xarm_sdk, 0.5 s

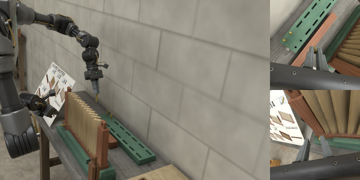R 293 27 176, 55 63 -55, 61 -75 -25, 28. L 530 154 221, 14 -40 -91, -76 -63 16, 8. Base. Camera 214 -1238 790, 34 87 -35, 94 -33 10
right.set_servo_cartesian([292.7, 26.8, 176.0, -155.0, -52.9, 18.4])
right.set_gripper_position(219)
left.set_servo_cartesian([529.8, 153.7, 221.4, 170.1, -22.9, -46.7])
left.set_gripper_position(65)
base.move(0.0, 0.0, 0.0)

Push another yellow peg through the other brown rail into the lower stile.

right.set_servo_cartesian([332.6, -7.0, 290.1, -164.3, -76.7, 46.9])
left.set_servo_cartesian([474.7, 90.6, 332.0, 155.7, -32.4, -44.3])
left.set_gripper_position(3)
